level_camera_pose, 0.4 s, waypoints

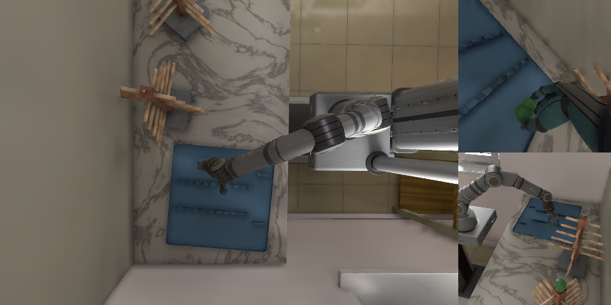R -41 1029 -84, 30 95 0, -94 30 15, 28, tips 11 19 106, 23 68 106, 3 50 100. Base. Camera 1106, 3 100 -3, 100 -3 0
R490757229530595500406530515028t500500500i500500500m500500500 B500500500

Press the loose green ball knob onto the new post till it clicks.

R490767229532595500406532515013t500517496i498489499m501493496
